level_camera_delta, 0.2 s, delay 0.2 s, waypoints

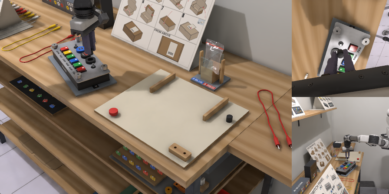R -210 618 1106, -1 100 -1, -46 -1 -89, 16. Base. Camera 736, -2 60 80, 100 4 0

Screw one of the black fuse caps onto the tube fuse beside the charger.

R439496611501441500484 B500500500
